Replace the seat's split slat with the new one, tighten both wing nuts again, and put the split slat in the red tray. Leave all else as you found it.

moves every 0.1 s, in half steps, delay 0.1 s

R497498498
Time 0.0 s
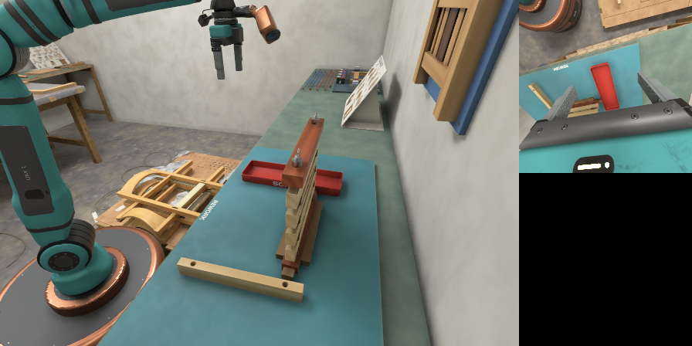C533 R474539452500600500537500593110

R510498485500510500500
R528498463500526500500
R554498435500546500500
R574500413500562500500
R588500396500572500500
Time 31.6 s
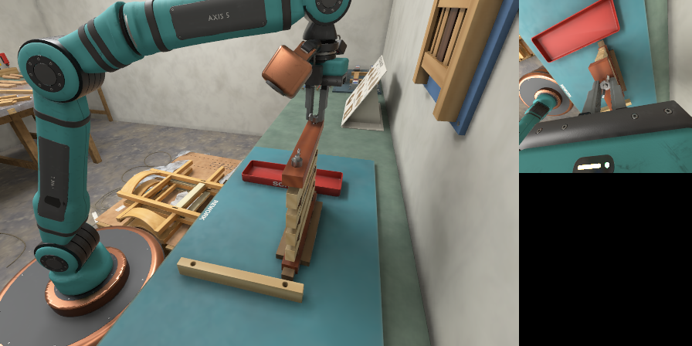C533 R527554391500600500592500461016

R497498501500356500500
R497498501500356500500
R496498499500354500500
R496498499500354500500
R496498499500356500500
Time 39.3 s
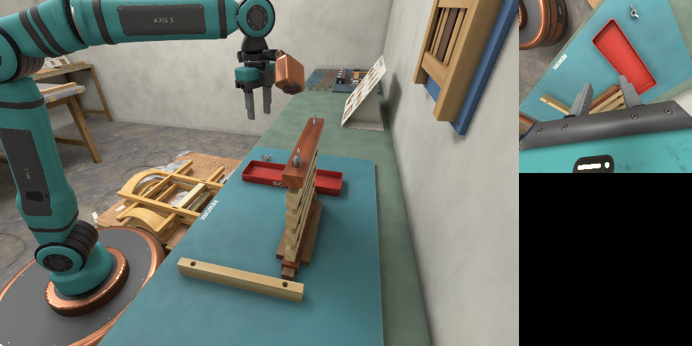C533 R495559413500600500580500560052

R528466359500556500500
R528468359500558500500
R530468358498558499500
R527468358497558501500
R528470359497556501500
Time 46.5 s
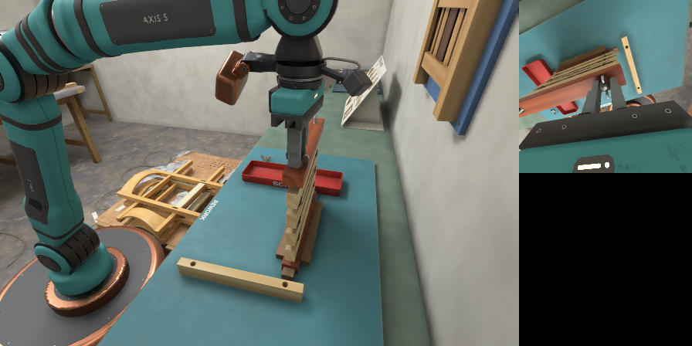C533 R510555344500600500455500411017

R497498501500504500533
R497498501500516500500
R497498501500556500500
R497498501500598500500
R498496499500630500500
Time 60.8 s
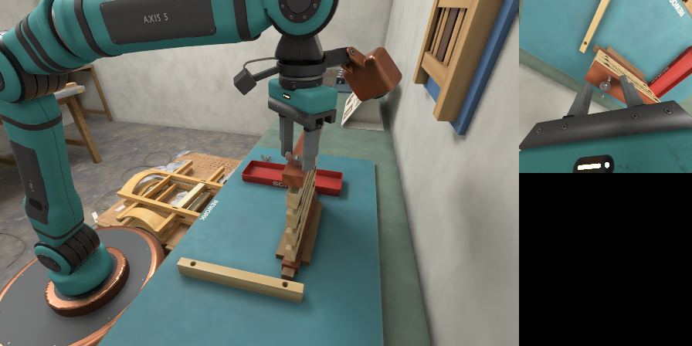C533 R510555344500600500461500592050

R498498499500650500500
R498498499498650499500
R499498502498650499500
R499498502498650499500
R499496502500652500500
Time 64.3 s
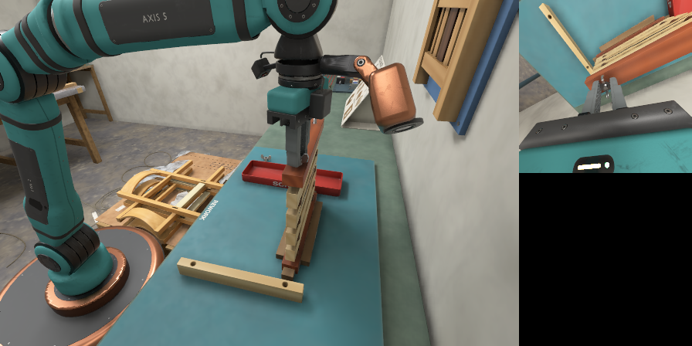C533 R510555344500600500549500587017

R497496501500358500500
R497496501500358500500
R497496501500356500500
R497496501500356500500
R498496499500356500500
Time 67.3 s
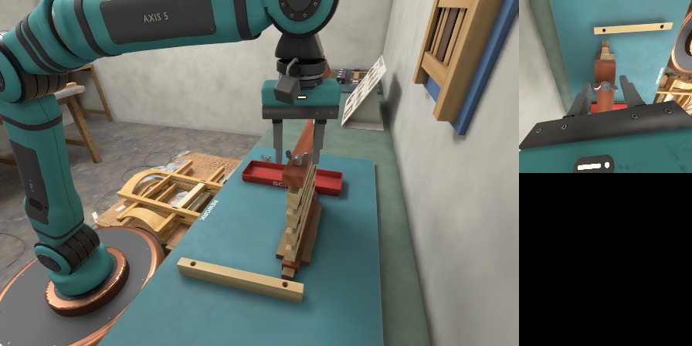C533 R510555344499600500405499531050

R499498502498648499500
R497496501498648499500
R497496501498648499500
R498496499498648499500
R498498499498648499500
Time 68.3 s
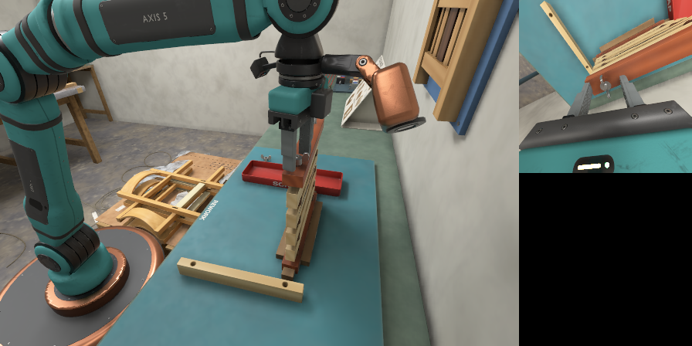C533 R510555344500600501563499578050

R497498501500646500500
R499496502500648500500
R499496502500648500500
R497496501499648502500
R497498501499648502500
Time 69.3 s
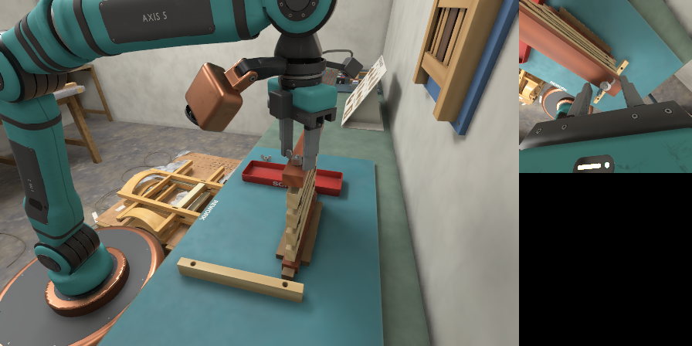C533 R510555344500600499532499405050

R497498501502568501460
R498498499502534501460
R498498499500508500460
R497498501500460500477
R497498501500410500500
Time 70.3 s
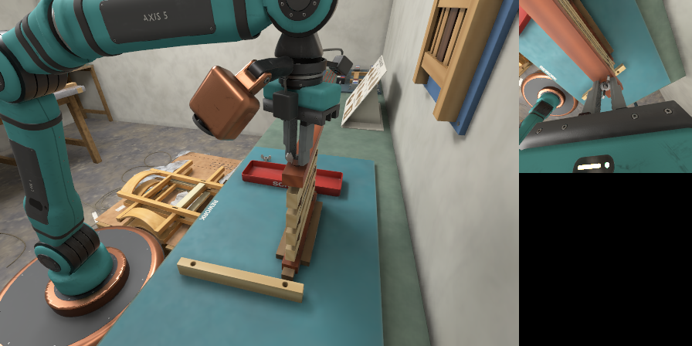C533 R510555344500600500578500438016

R497498501500350500500
R497498501500350500500
R497498501500348500500
R497498501500348500500
R497498501500348500500
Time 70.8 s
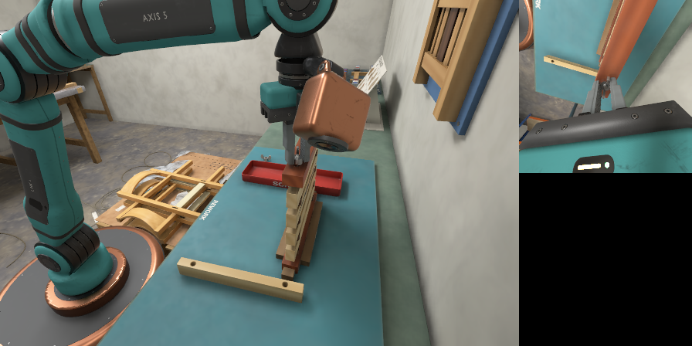C533 R510554344500600500589500546016

R497498501500350500500
R497498501500350500500
R497498501500350500500
R497498501500348500500
R497498501502348501500
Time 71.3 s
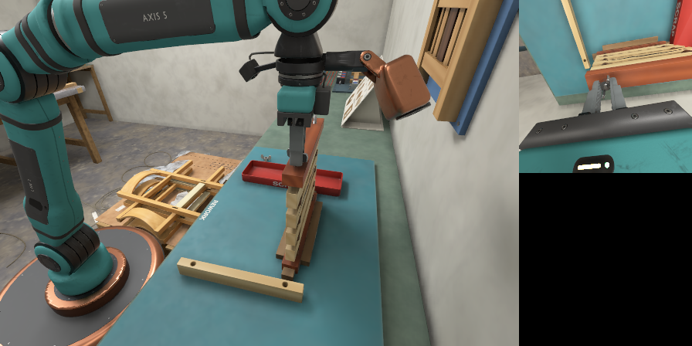C533 R510554344500600500517500599016

R497498501502350501500
R498498499502350501500
R497498501502350501500
R497498501502348501500
R497498501502348501500
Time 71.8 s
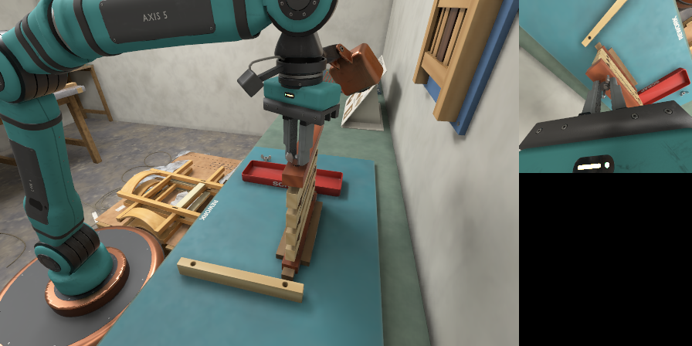C533 R510554344500600500417500556016

R497498501502348501500
R497498501502350501500
R497498501500350500500
R497498501500358500500
R497498501499396502500
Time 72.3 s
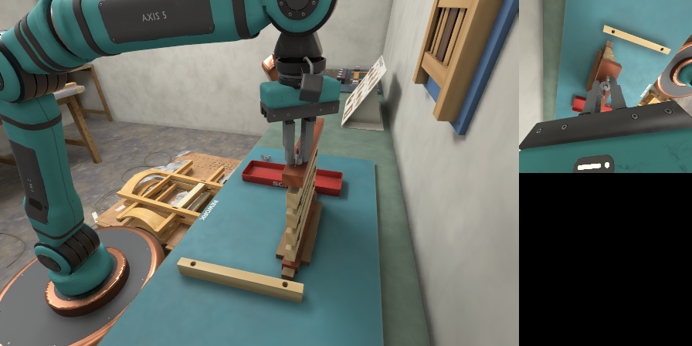C533 R510554344500600500409500458016

R498498499499440502500
hold
hold
hold
hold
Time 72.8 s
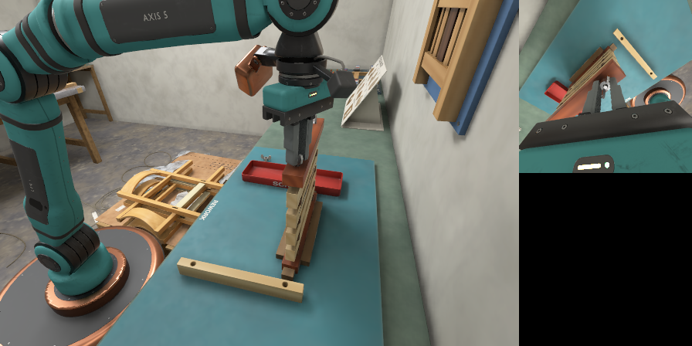C533 R510554344500600500424499435016

R499490502
R497482501
R497470501
R493466500500502500500
R471470504500516500500
R442482506500534500500
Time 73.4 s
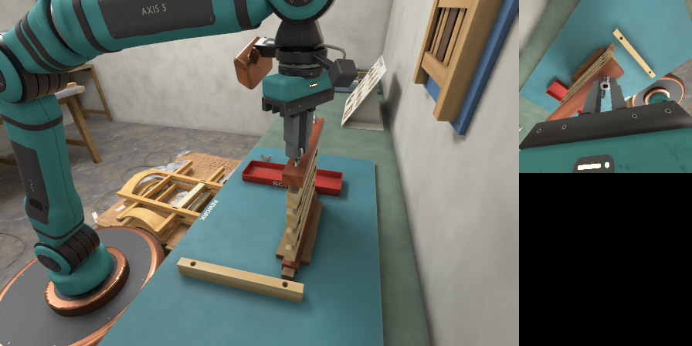C533 R510550344499600500422499437016

R405494508500554500500
R379504507501570498500
R364518504501578498500
R361534497500582500500
R367552489500584500500
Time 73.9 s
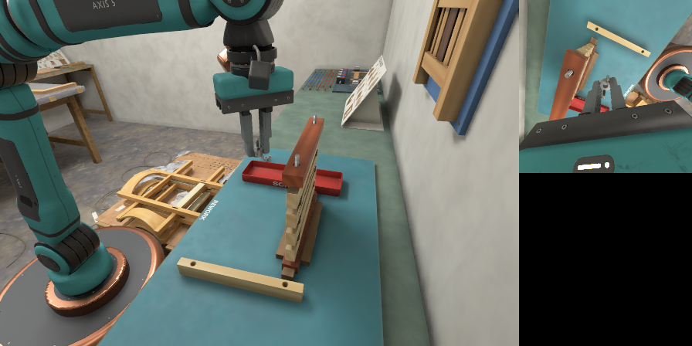C533 R488552345500600500403500477016

R377568478500584500500
R389582470500584500500
R403594465500584500500
R418606456500584500500
R432614451500586500500
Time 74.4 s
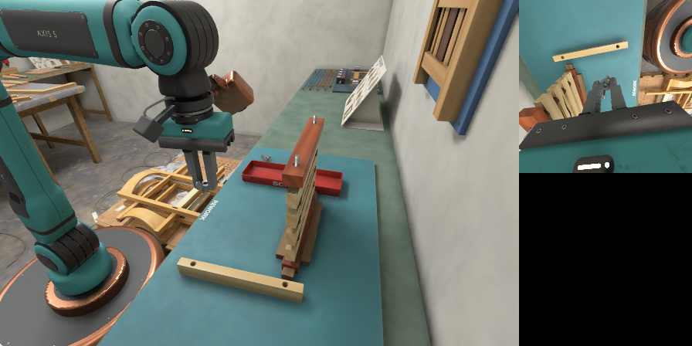C533 R467568339500600500406500535016

R441618448500586500500
R447620447500584500500
R450620446500584500500
R451622444498584499500
R451622444497584501500
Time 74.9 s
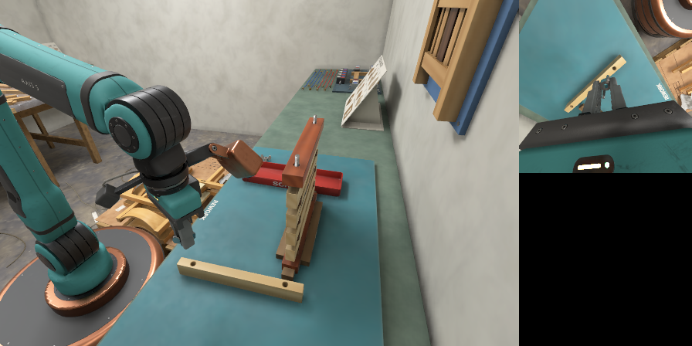C533 R456593329500600501441499581016

R454620447497582501500
R463612458498572499500
R474600470498558499500
R486578485500538500500
R492556494
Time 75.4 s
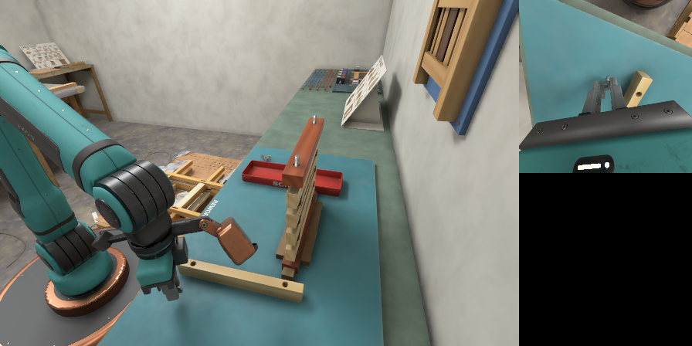C533 R450613321500600501482499598016

R496532499
hold
R499502502498500499500
R499500502
hold
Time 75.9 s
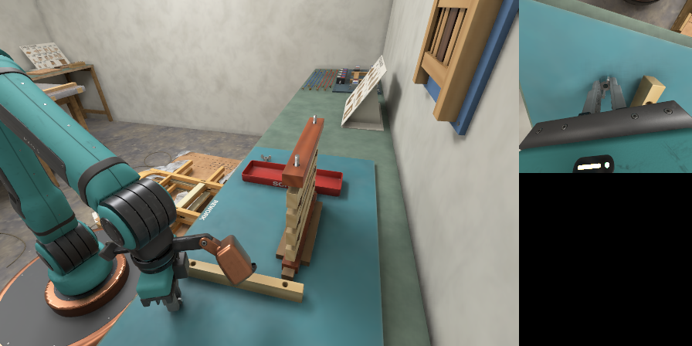C533 R449619320500600500488500599016

hold
R499500502500500500519
hold
R499498502
hold
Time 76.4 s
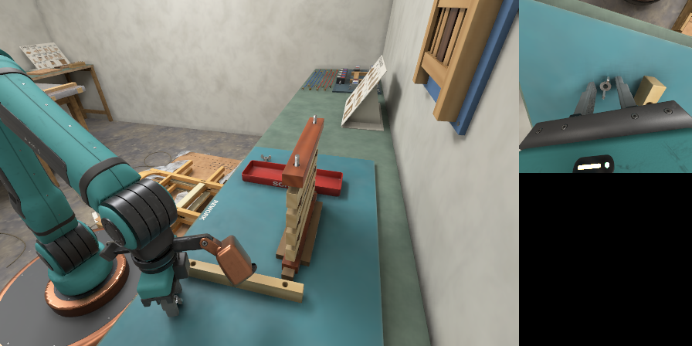C533 R449619320500600500488500599035

R499478502500502500500
R499448502500504500500
R512416511500518500500
R532396527500542500500
R553390546500562500500
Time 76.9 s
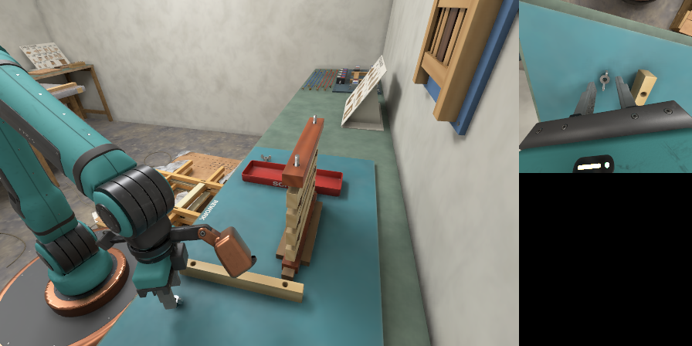C533 R450611321500600500493500600035

R571390559500576500500
R580392567500580500500
R583394569500580500500
R582396571500580500500
R582396571501582498500
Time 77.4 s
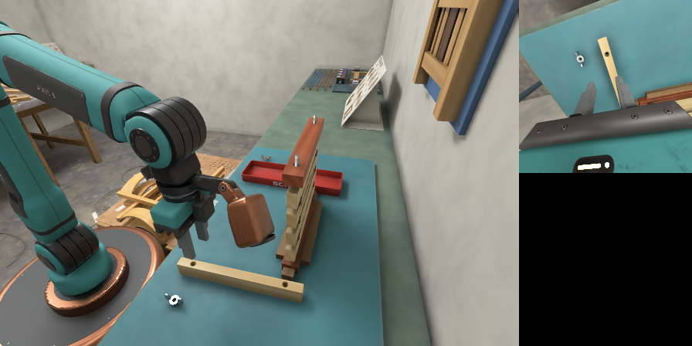C533 R466588334500600500547500588035

R582394571501582498518
R582394571501582498500
R583396569500582500500
R583396569500582500500
R586398569500580500500
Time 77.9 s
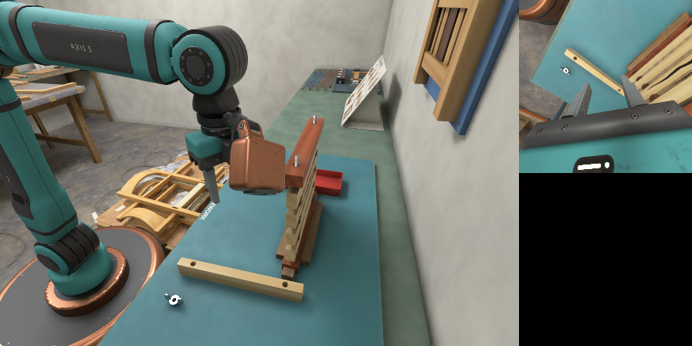C533 R483568347500600500587500549053

R589400568500580500500
R594408564500580500500
R600418559500578500500
R602438546503572499500
R599462532503564499500
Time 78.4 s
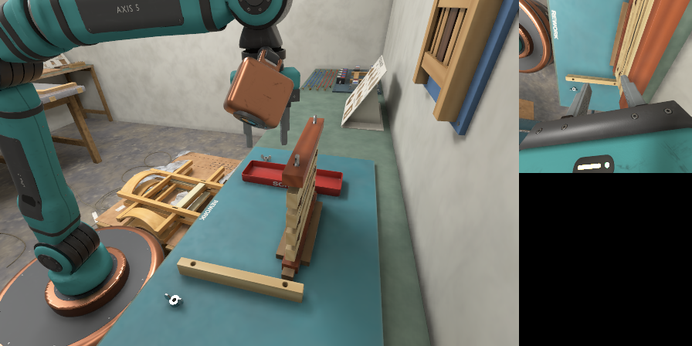C533 R500551359500600499600500502053

R586484516503552499500
R568502503500542500500
R547510498500530500500
R528510495500518500500
R513506495500510500500
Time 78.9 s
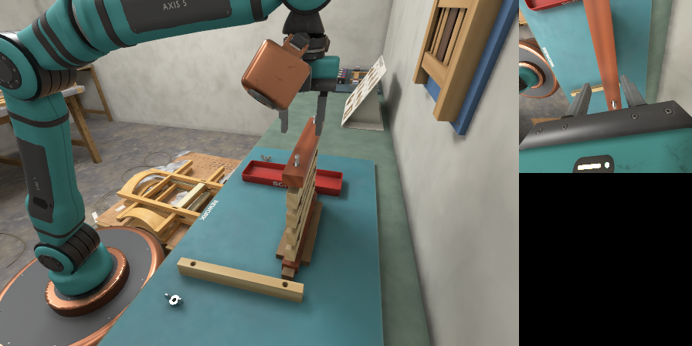C533 R515549361500600500595500469053

hold
hold
hold
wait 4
R497522501
R497548501501500498500
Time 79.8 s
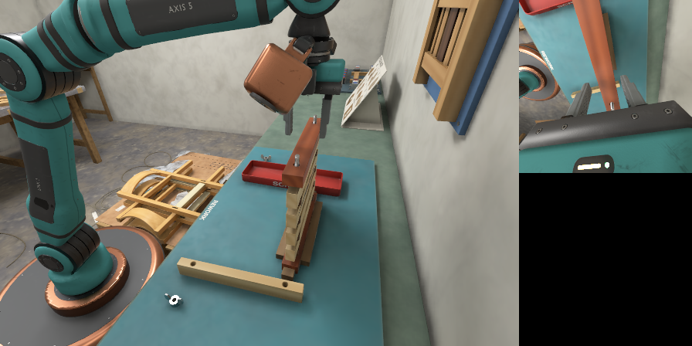C533 R516551361500600500594500467053

R497562501
R497560501
R497540501
hold
hold
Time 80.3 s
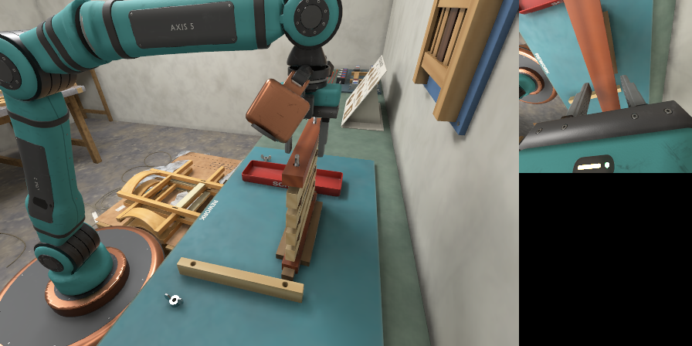C533 R516561361500600500594500467053

hold
R498498499500500500460
R498498499500500500460
R498498499500500500460
R497498498500500500464
hold
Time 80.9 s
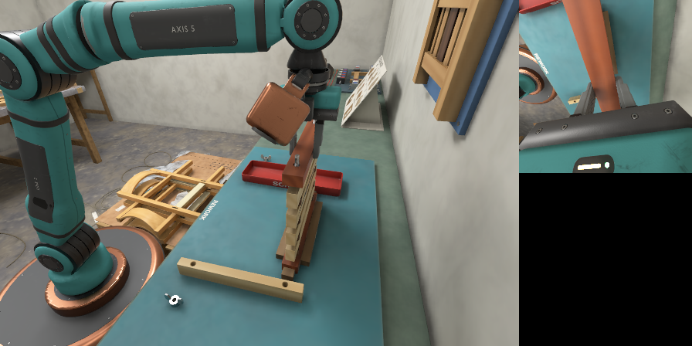C533 R516561361500600500594500467035

hold
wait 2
R497466501
R497434501
R496408502
R491408503
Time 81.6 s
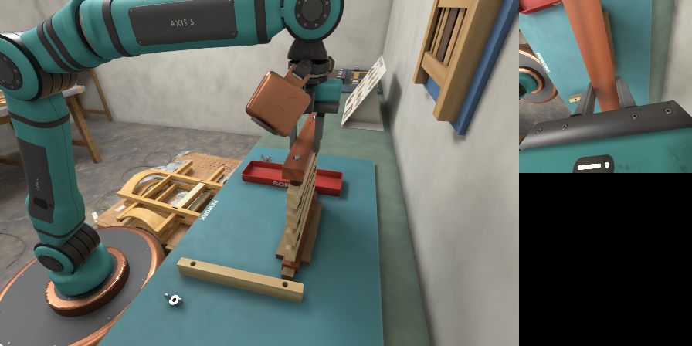C533 R516556361500600500594500467035

R471442507
R448482515
R421530523
R405564529
R400590529
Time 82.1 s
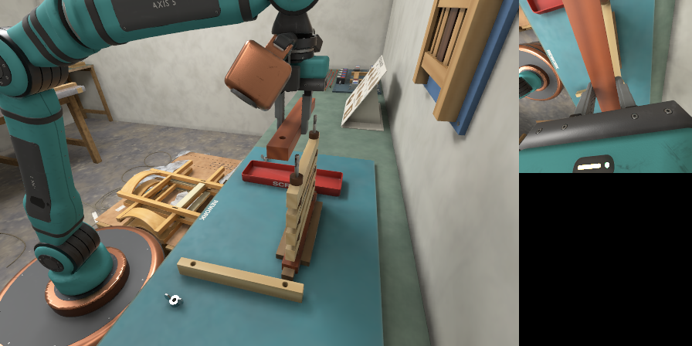C533 R509550363500600500594500467035

R403606528
R407616526
R413620525
R415622524
R418622521
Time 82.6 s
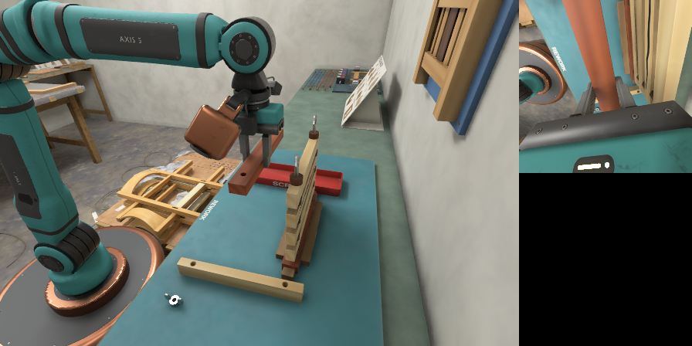C533 R490572369500600500594500467035

R419624522
R420624521
R419626522
R420624521
R433620517
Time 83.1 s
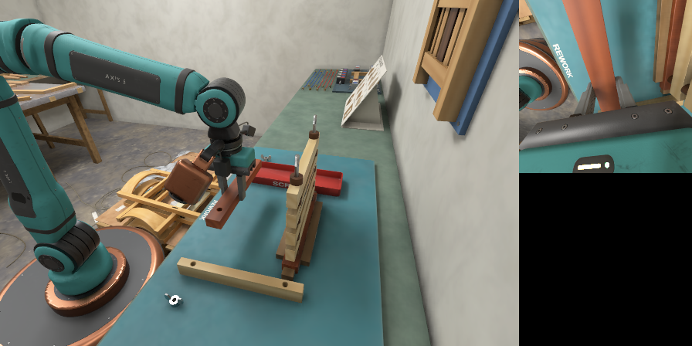C533 R473601374500600500594500467035

R448610513
R468590507
R483564503
R493536503
R497516501
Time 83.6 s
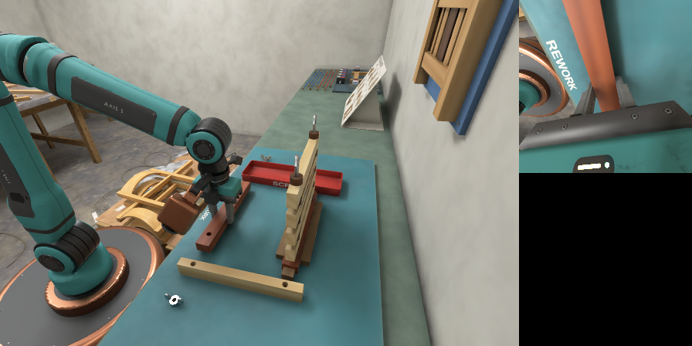C533 R467617376500600500594500467035

hold
hold
R498500499500500500514
R498498499
hold
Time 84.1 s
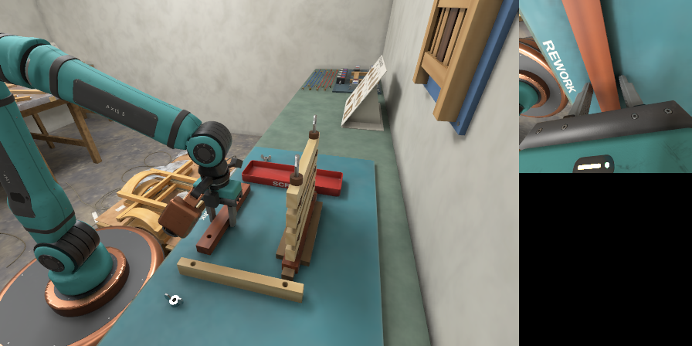C533 R467619376500600500594500467049

hold
R499492502
R499468502
R503436499
R516406494
R534388489
R553382483
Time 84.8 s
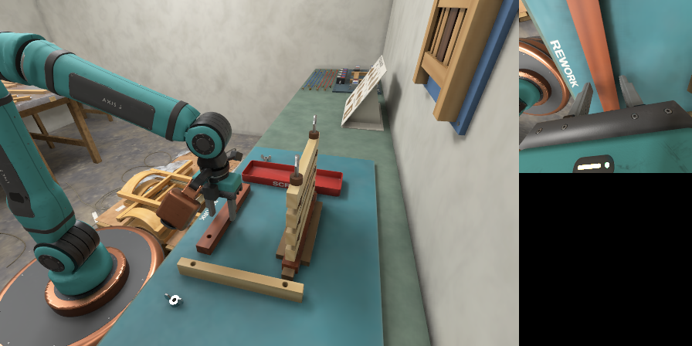C533 R468611375500600500594500467049

R567382480
R574384478
R576386477500500500491
R577386475
R579386477
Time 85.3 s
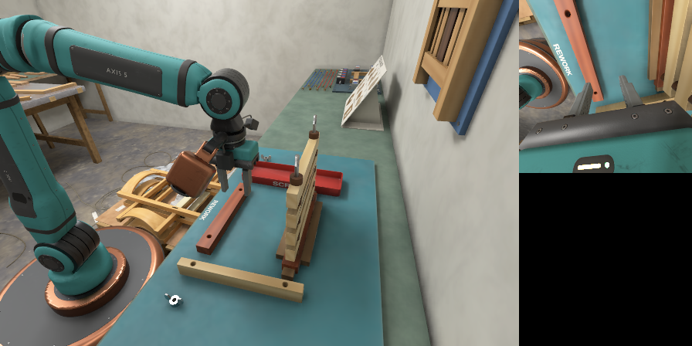C533 R482586371500600500594500467040

R582388476
R585392476
R589398473
R592410471
R592432471
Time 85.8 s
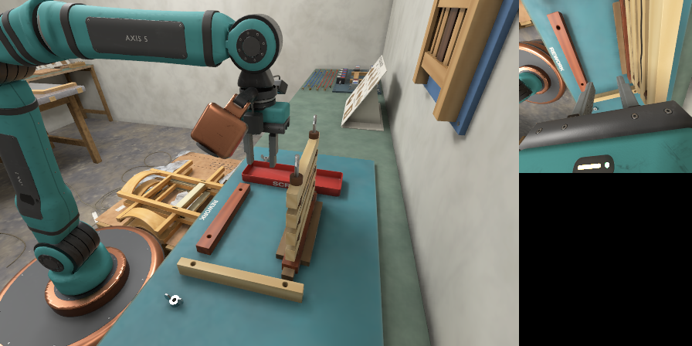C533 R498565366500600500594500467040

R589456473
R576480477
R560498483
R538508487
R522508493
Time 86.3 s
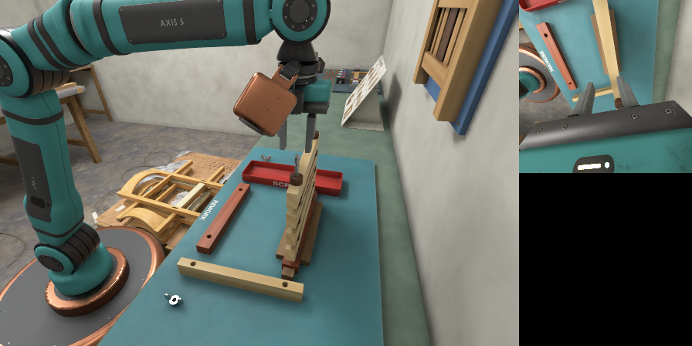C533 R514559362500600500594500467040

R511504495
hold
hold
hold
hold
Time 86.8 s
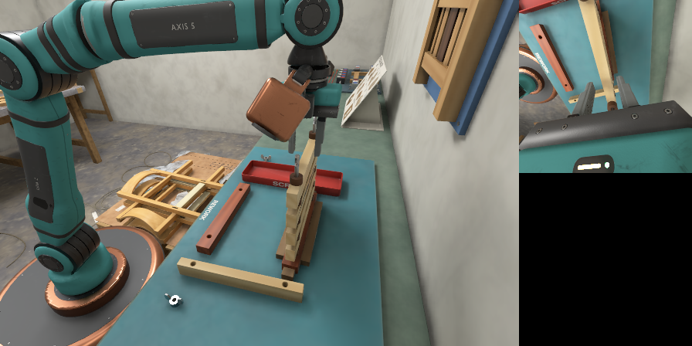C533 R517560361500600500594500467040

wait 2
R496524499
R496548499
R496562499
R498558499
R498538499
R498520499
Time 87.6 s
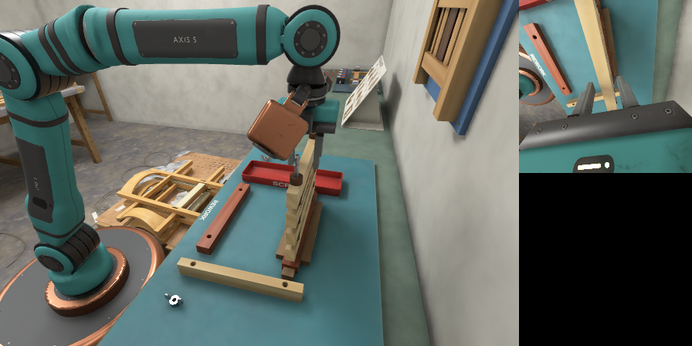C533 R516568361500600500594500467040

hold
R497500501
hold
R497498501500500500460
hold
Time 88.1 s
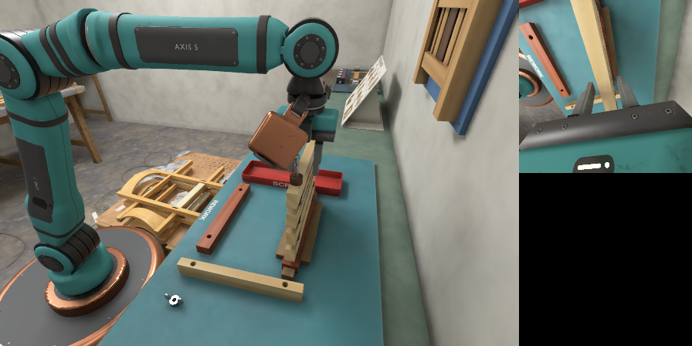C533 R516571361500600500594500467032

hold
hold
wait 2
R498482499
R498464499
R497434501
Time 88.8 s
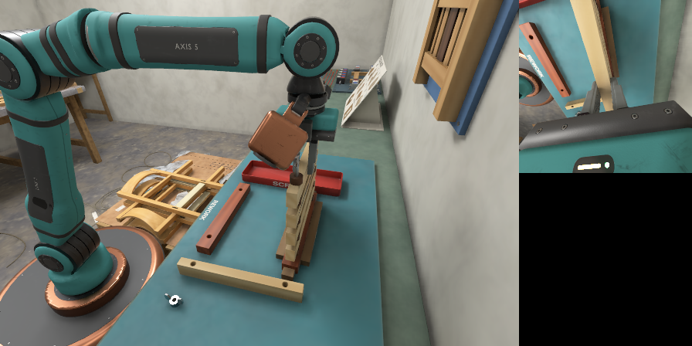C533 R516570361500600500594500467019

R497410501
R497390501
R496386499
R496398499
R489422502
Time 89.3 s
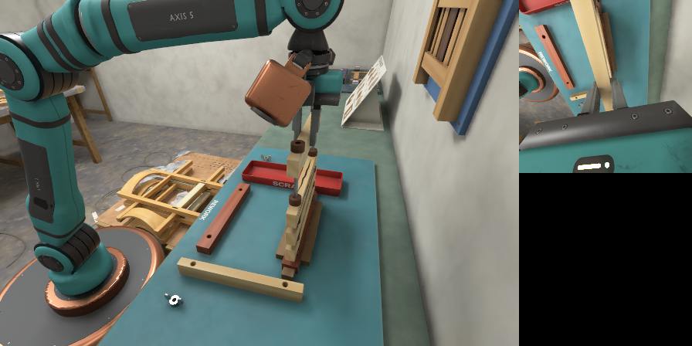C533 R516553361500600500594500467019

R474460506
R458496512
R437530517
R422556522
R414570523
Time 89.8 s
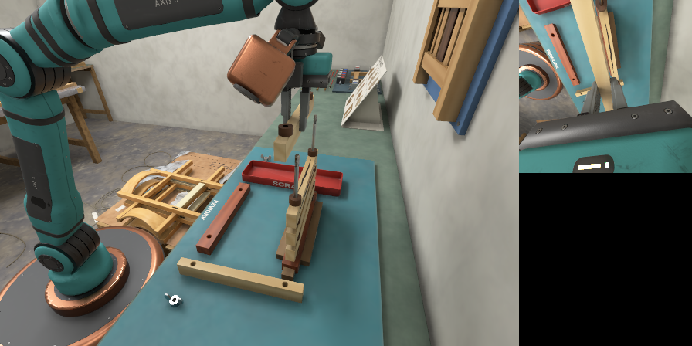C533 R508550363500600500594500467019

R415578524
R422580522
R430582520
R438580516
R444580515
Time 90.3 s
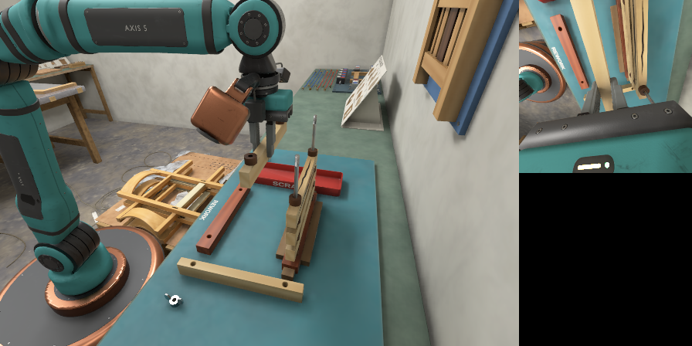C533 R494567368500600500594500467019

R450580512
R456580511
R463580508
R467580509
R471580507
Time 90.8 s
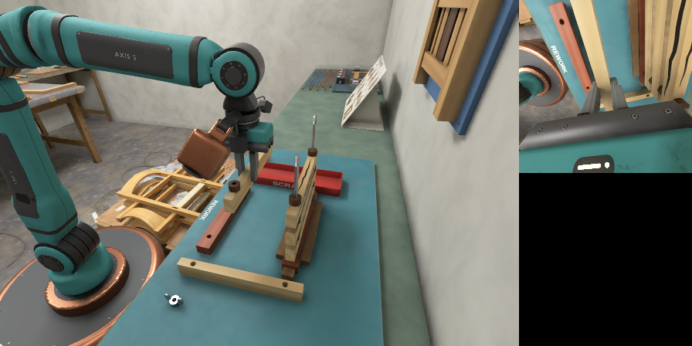C533 R486583370500600500594500467019

R474580506
R478580504
R482580502
R484580501
R486580500
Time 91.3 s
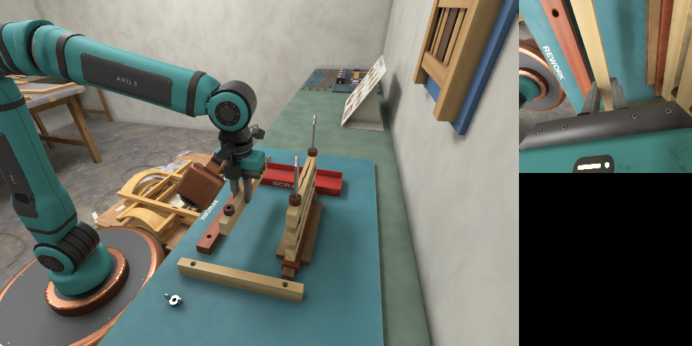C533 R482600371500600500594500467019

R487580501
R490578500
R494566501
R497550501
R497530501
